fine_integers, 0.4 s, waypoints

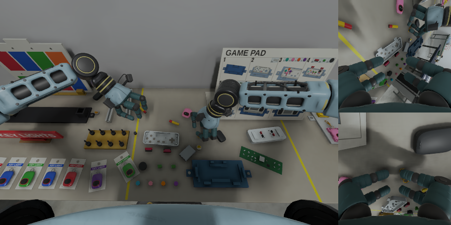R 393 -120 779, -8 24 -97, -95 -30 0, 18, tips 19 -17 109, 19 17 109, -19 16 109, -19 -17 109. L 399 99 889, -29 -64 -71, -29 -64 71, 38, tips 19 27 111, 19 -27 111, -19 -27 111, -19 27 111. Base. Head 0 56. Camera 124 1 1319, 56 0 -83, 0 -100 0
39327,-12035,77938,-23968,17632,3098,1757,1869,-1692,10913,1857,1685,10894,-1857,1608,10921,-1857,-1657,10933,39891,9909,88912,23124,-5018,-2100,3791,1855,2716,11148,1857,-2695,11124,-1857,-2686,11148,-1857,2698,11145,0,0,0,6,9786

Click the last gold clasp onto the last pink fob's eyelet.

38284,-12236,81067,-25009,16665,2713,1648,1870,-1638,10903,1857,1625,10921,-1857,1633,10936,-1857,-1639,10964,39875,9897,88931,23123,-5019,-2098,3777,1856,2745,11192,1857,-2777,11187,-1857,-2715,11158,-1857,2668,11171,3,-1,0,-10,9774
